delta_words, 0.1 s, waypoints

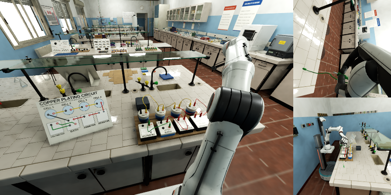R 608 321 651, 60 78 -18, 32 -3 95, 0, tips 25 52 155, 26 76 157, 9 64 89, -14 61 79, -31 59 72. Base. Camera 1599, 0 59 81, 100 0 0

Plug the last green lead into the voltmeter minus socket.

R left 19 down 5 near 115 tipnear 1 cw 19 open 1t501509496i502492496m500500500r500500500l501500500 B500500500
